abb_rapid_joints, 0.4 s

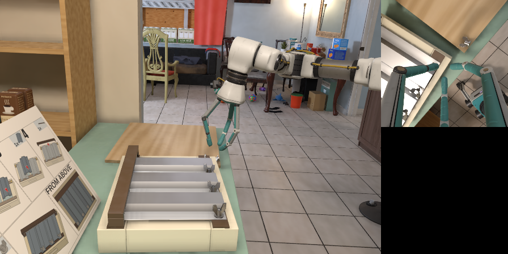R joints 94 36 -80 114 80 -95 -119, 614 -80 113, 20 2 -98, -94 -27 -20, 30, tips 0 -22 200, 18 11 199, -19 11 199. Torso joints 260. Base. Camera 517 854 483, 18 -93 -32, -98 -21 4
MoveAbsJ [94.1,36.3,-80.5,114.4,80.1,-94.6,-119.3], vmax, fine, tool0;
g_MoveTo 29.7;
Set_thumb [0.0,-21.5,199.6];
Set_index [18.0,10.6,198.7];
Set_middle [-18.5,10.6,198.9];
Set_torso [259.6];
Set_base [0.0,0.0,0.0];

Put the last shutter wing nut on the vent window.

MoveAbsJ [93.0,40.2,-81.8,102.6,87.6,-96.1,-142.7], vmax, fine, tool0;
g_MoveTo 34.9;
Set_thumb [0.0,-24.1,199.7];
Set_index [20.2,12.2,199.3];
Set_middle [-20.8,11.5,199.6];
Set_base [0.1,-0.3,0.0];
